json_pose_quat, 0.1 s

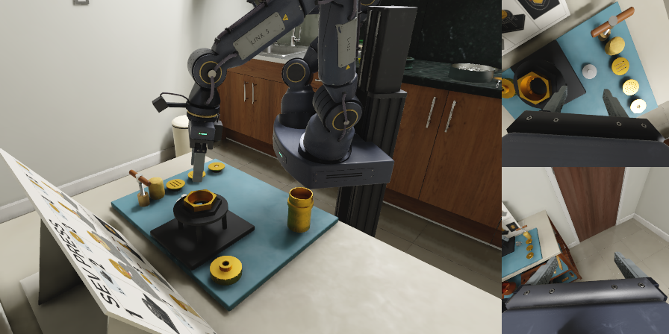R 287 -262 1081, 78 27 -57, 26 -96 -10, 110. L 445 362 899, 17 0 -99, 6 -100 1, 68. Base. Camera 413 1025 1248, -12 -87 -47, -99 14 0
{"right": {"position": [0.287, -0.262, 1.081], "rotation": [0.104, -0.881, -0.093, -0.451], "gripper": 0.110}, "left": {"position": [0.445, 0.362, 0.899], "rotation": [0.002, 0.996, 0.030, 0.084], "gripper": 0.068}, "base": [0.000, 0.000, 0.000]}

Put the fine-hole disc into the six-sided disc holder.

{"right": {"position": [0.288, -0.262, 1.081], "rotation": [0.105, -0.881, -0.093, -0.452]}, "left": {"position": [0.448, 0.312, 0.889], "rotation": [0.007, 0.991, 0.009, 0.135]}}
